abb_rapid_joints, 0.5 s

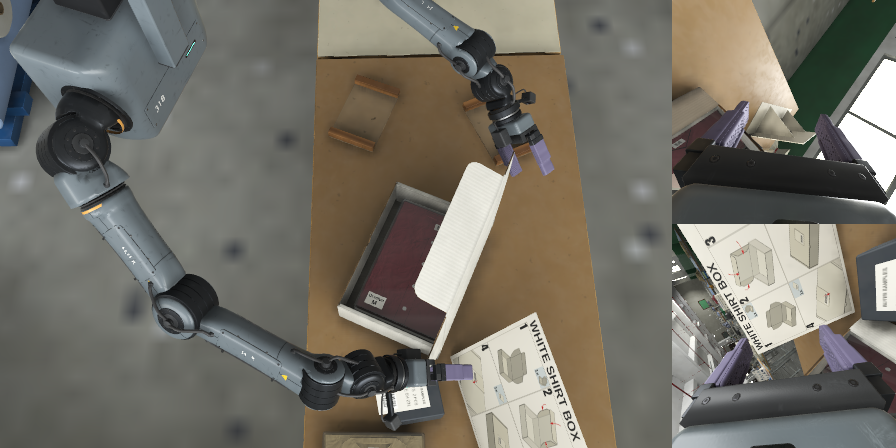R joints 47 29 -22 50 -46 -14 -48, 770 -313 257, 72 39 -58, -58 -12 -80, 94. L joints 72 26 -89 46 -21 10 -6, 801 178 257, 66 -48 -58, 56 -19 80, 94. Torso joints 545. Base. Camera 717 -582 1603, -19 33 -92, 93 37 -5
T_ROB_R: MoveAbsJ [47.0,29.1,-22.3,50.0,-46.4,-13.8,-48.1], vmax, fine, tool0;
T_ROB_R: g_MoveTo 94.0;
T_ROB_L: MoveAbsJ [71.8,26.3,-88.9,45.8,-21.3,10.4,-5.7], vmax, fine, tool0;
T_ROB_L: g_MoveTo 93.9;
Set_torso [544.6];
Set_base [0.0,0.0,0.0];

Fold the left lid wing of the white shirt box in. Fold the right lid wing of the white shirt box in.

T_ROB_R: MoveAbsJ [40.4,27.4,-19.8,62.6,-45.3,-20.5,-43.7], vmax, fine, tool0;
T_ROB_L: MoveAbsJ [71.5,28.4,-90.3,58.2,-19.4,1.6,-1.2], vmax, fine, tool0;
T_ROB_L: g_MoveTo 94.0;
Set_base [-0.2,0.2,0.0];
